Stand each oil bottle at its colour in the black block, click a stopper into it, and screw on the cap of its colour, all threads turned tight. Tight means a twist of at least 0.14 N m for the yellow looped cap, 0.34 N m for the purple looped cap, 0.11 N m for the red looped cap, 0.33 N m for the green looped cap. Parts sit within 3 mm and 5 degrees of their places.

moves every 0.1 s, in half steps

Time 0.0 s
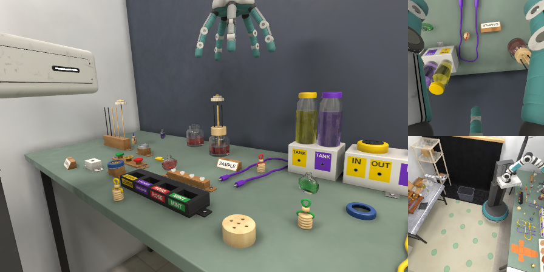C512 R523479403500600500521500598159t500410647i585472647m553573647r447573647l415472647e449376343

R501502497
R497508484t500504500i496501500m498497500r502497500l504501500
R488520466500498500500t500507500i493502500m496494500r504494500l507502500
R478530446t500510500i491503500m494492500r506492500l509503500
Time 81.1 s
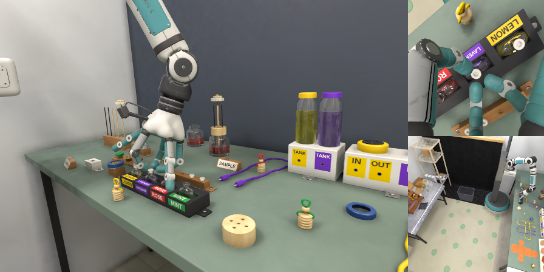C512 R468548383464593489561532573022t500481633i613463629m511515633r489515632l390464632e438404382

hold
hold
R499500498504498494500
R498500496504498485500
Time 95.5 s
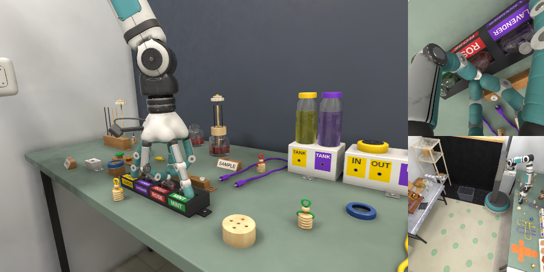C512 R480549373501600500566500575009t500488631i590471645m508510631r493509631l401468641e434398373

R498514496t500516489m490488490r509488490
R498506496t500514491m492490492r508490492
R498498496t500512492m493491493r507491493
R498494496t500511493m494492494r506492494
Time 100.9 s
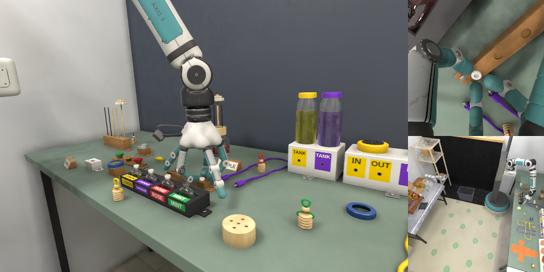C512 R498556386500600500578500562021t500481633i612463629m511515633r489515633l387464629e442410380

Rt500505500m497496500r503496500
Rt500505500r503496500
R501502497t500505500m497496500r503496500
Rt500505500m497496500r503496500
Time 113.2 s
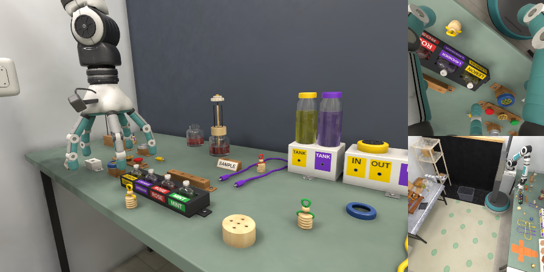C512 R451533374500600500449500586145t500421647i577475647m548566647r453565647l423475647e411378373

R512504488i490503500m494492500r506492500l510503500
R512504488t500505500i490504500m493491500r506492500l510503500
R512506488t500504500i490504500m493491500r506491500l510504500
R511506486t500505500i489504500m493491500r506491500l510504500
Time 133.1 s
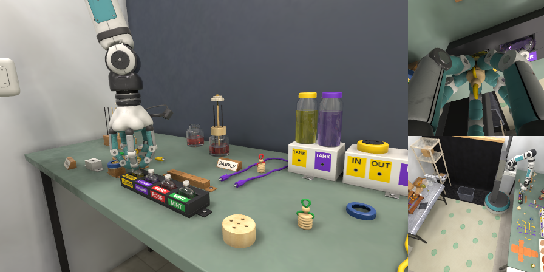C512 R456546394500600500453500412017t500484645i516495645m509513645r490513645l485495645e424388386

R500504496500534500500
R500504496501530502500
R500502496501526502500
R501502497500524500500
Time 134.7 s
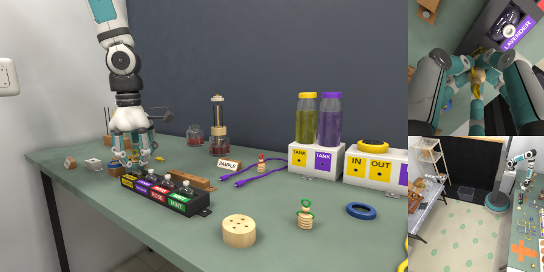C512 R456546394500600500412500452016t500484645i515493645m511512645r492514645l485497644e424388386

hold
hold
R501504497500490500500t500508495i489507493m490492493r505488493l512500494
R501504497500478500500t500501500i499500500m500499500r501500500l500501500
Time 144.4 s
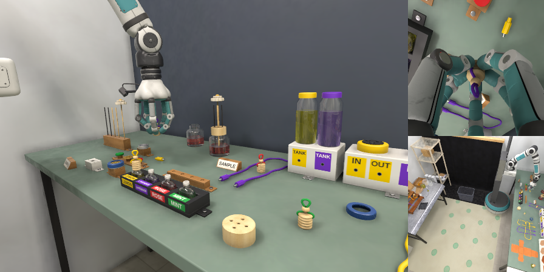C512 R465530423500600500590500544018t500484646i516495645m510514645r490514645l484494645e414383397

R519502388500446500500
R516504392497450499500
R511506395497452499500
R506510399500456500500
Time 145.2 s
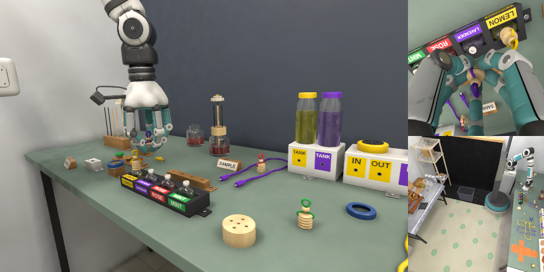C512 R468533384500600500547500588018t500483646i516495645m510513645r490514645l484494645e418383379

R499504489500496500500
hold
hold
hold
hold
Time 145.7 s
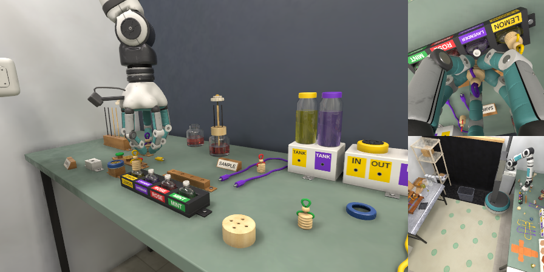C512 R468533383500600500545500589018t500483646i516495645m510513645r490514645l484494645e418383378

hold
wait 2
R502516499
R502528499
R502534499
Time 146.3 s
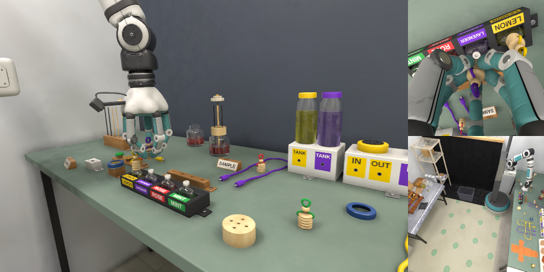C512 R468536383500600500545500589018t500483646i516495645m510513645r490514645l484494645e420384378

R499536498
R499532498
R501524497500498500500
R501518497500484500500
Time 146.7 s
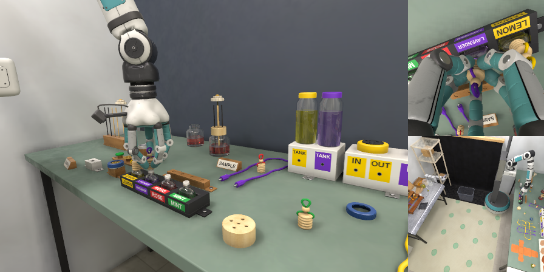C512 R468542384500600500543500590018t500483646i516495645m510513645r490514645l484494645e425388379

R501514497500470500500
R500510496500464500500t500510495i490504495r506489494l512503493
R500508496500464500500
R500508496500464500500
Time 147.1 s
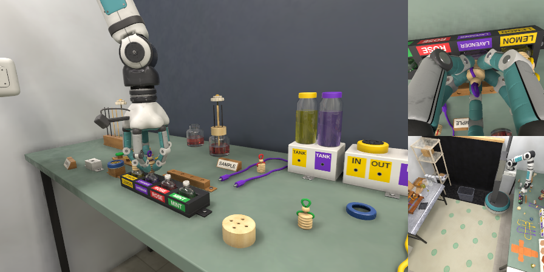C512 R468544383500600500518501598018t500483646i516495645m510513645r490513645l484494645e426390379

R501508497500464500500
R501506497502462499500
R501506497502464499500
R501506497500470500500
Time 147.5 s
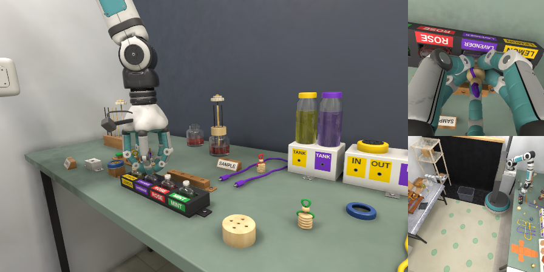C512 R468545383500600500491500600018t500483646i516495645m510513645r490513645l484494645e427390379

R501504497500476500500
R501506497500480500500
R501506497500486500500t500511494i489502494r507491493l511505493
R501506497500492500500
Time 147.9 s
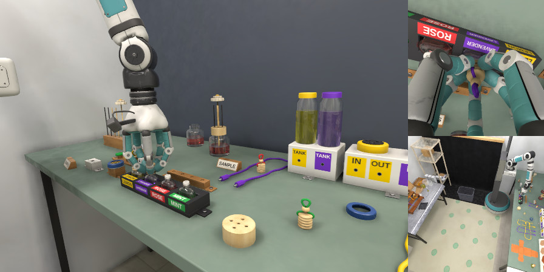C512 R468545384500600499478501598018t500484646i516496645m509514645r489512645l485493645e427390379

hold
Rt500510494i490500495m496488494r509492494l511507494
hold
R501504497500504500500
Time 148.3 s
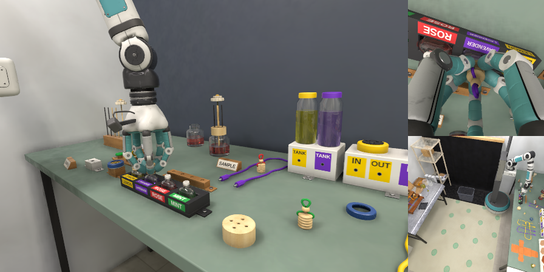C512 R468545383500600499478501598018t500484645i516496645m509514645r489513645l485493645e427391379

R501506497502526499500
R501506497502550499500
R501506497501576502500
R501506497501594502500
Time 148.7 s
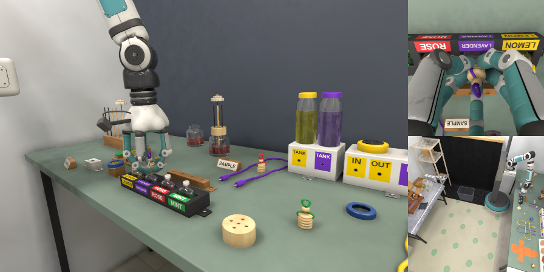C512 R468545384500600500520500598018t500484645i516493645m512512646r492514645l484496645e427391379

R501506497500604500500i489503495m492489493r506490494l511503494
R499506498500606500500
R499506498500604500500
R501506497500604500500i489504494m491490493r504490494l511503494
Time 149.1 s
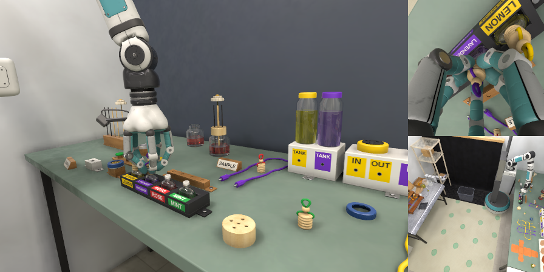C512 R468545384500600500582500557018t500483646i516493646m512512646r491514645l485495645e427391379

R501506497500606500500
R501506497500606500500
R501506497502604499500
R501506497502604499500
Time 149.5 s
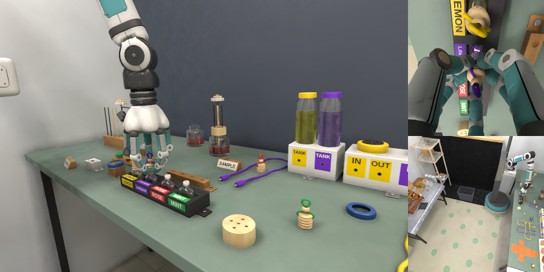C512 R468545384500600500599500484018t500483646i516494645m511513645r490514645l484495645e427391379

R500506496500606500500i490504495r505490495l511502494
R501506497500606500500
R501506497500604500500
R501506497500604500500
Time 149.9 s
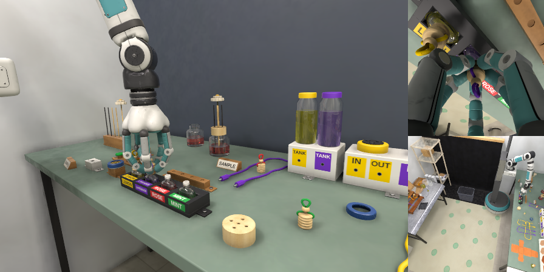C512 R468545384500600500560500420018t500483646i516495645m510513645r490513645l484494645e427391379

R501506497500606500500
R501506497502606499500
R501506497502604499500
R501506497500604500500
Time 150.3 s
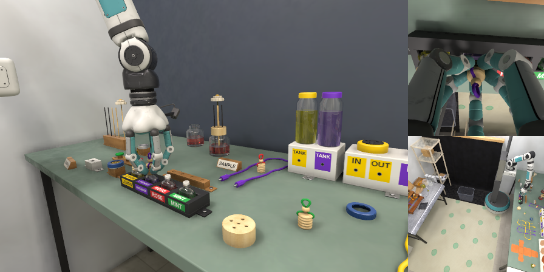C512 R468545384500600500497500400018t500483645i516495645m510513645r490513645l484494645e427391379

R501506497500606500500
R501506497500606500500
R501506497500604500500
R501506497500602500500
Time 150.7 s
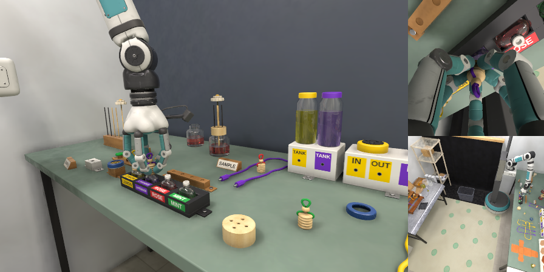C512 R468546384500600500423500437018t500484645i516495645m510513645r490513645l484494645e428391379

R501506497500588500500
R501506497500568500500
R501506497500540500500
hold
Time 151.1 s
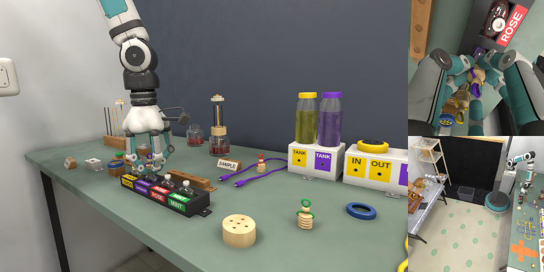C512 R468546384500600500404500473018t500484645i516495645m510513645r490513645l484494645e428391379

hold
hold
Rt500505497i494501497m496494496r503495497l506501497
Rt500499500i499500500m500499500r500499500l501500500
Ri501500500m500501500r500501500l499500500
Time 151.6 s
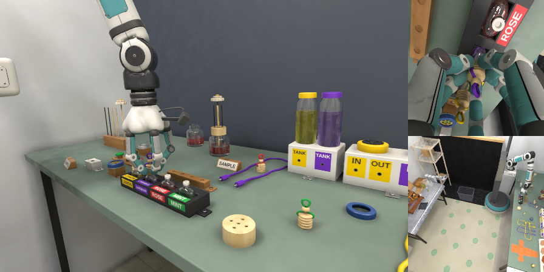C512 R468546384500600500404500473019t500483646i516495646m510514646r489514645l484494645e428391379

Rm500501500r500501500
Rt500499500i501500500m501501500r499501500l499500500
Ri501499500l499499500
Rt500496500i503499500m502502500r498502500l497498500
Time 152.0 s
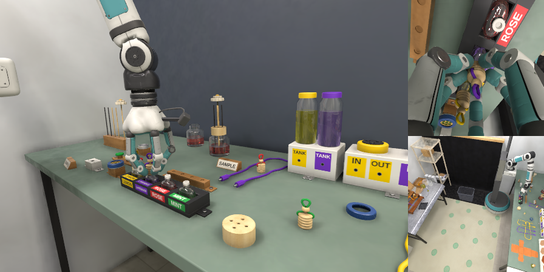C512 R468546384500600500404500473023t500481646i518494646m512515646r488516646l482494645e428391379

Rt500497500m502502500r498502500
Rl498500500
Rt500499500i502499500m501502500
R500500496t500498501r499501501l498500501
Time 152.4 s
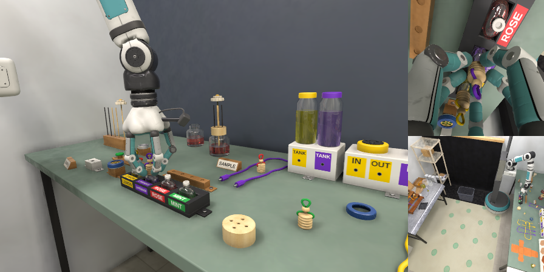C512 R468546384500600500404500473028t500478646i521493646m513518646r487517646l480493645e428391379

R500498496i502499501r499502501
R500494496500490500500m501501501l498500501
R501488497500472500500t500499500
R501486497502444499500
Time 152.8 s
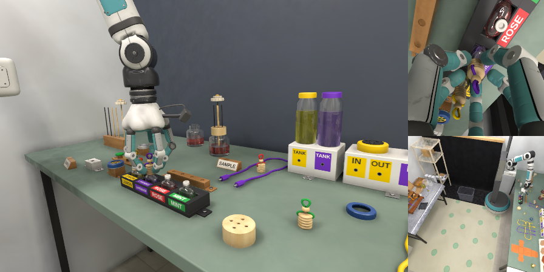C512 R468544384500600499409500459032t500476647i522493647m514519647r486519647l478493646e427390379

R501488497502416499500l499500500
R501492497500400500500
R501498497500396500500
R501502497501394502500
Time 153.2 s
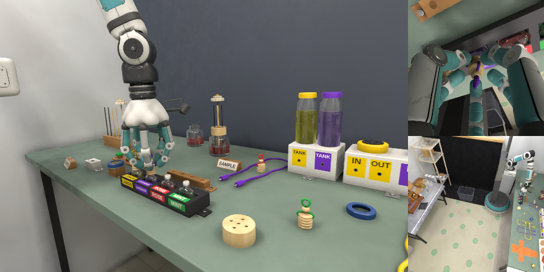C512 R468542384501600500460500408032t500476646i522493647m514519647r486519647l477493646e425388379

R500502496501394502500
R500502496500394500500
R501502497500394500500
R501502497500394500500
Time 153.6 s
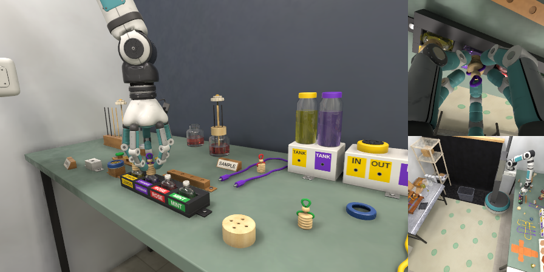C512 R468542384500600500537500407032t500476646i522493647m514519647r486519647l477493646e425388379

R501502497500394500500
R501502497502394499500
R501502497501394502500
R500502496501396502500
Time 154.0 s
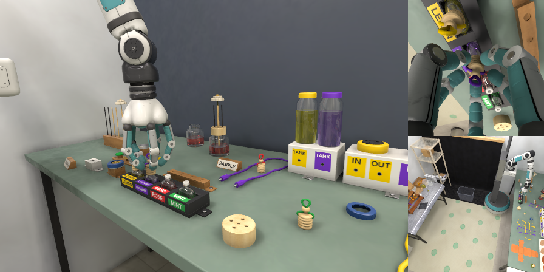C512 R468542384500600500592500462032t500476646i522493647m514519647r486519647l477493646e425388379

R501502497500394500500
R501502497500394500500
R501502497500394500500
R500502496500394500500
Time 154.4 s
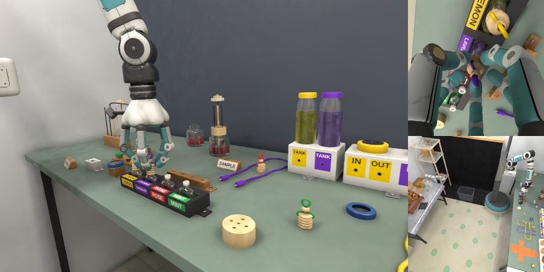C512 R468542384500600500592500539032t500476646i522493647m514519647r486519647l477493646e425388379

R500502496500394500500
R501502497501394502500
R501502497501394502500
R501502497500394500500
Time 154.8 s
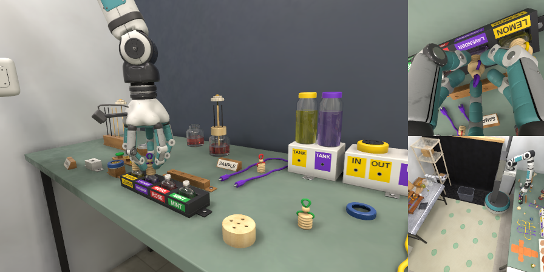C512 R468542384500600500537500593032t500476646i522493647m514519647r486519647l477493646e425389379

R499502498502394499500
R499502498502394499500
R500502496500396500500
R500502496500394500500
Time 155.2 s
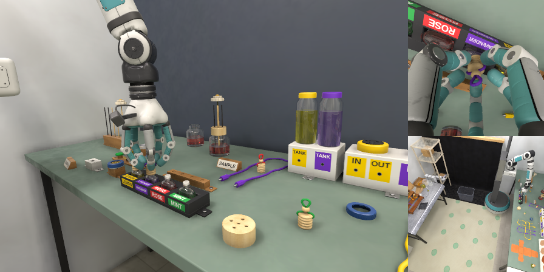C512 R468542384500600500460500592032t500476646i522493647m514519647r486519647l477493646e425388379

R501504497500394500500
R501504497500394500500
R501508497500402500500
R501512497500424500500
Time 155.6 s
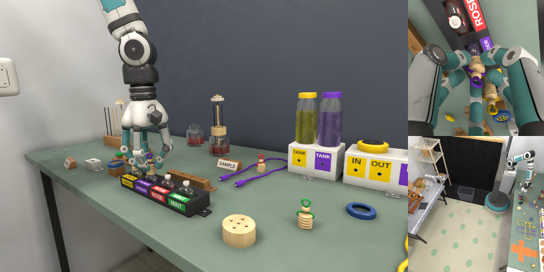C512 R468543384500600500409500540032t500476646i522493647m514519647r486519647l477493646e425389379

R500516496500450500500
R500516496500476500500
R501514497
R501508497
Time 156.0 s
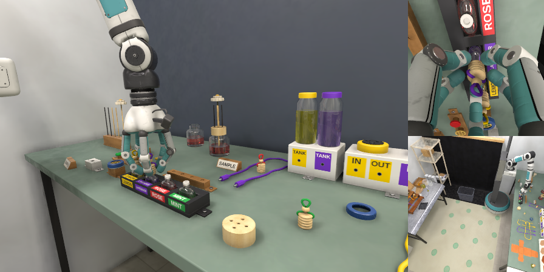C512 R468546384500600499403500525032t500476646i522493647m514519647r486519647l477493646e427391379

hold
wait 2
Rt500502500i498501500m498498500r502498500l502500500
Rt500505500i495502500m496496500r503496500l504501500
Rm496496500r503496500
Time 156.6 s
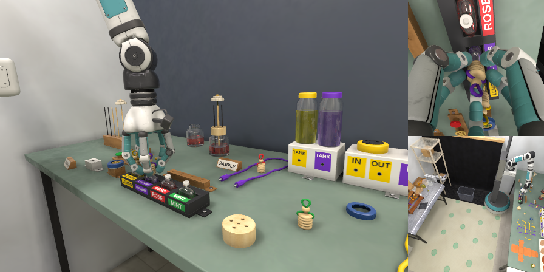C512 R468546384500600499403500525028t500478646i521493647m513518647r487518647l479493646e428391379

Rt500505500i495502500m497495500r503496500l504502500
Rt500504500r502497500l504502500
Rt500503498i495501497m497495497r503496497l504501498
Rt500508495i487504492m492489492r508489492l512503493
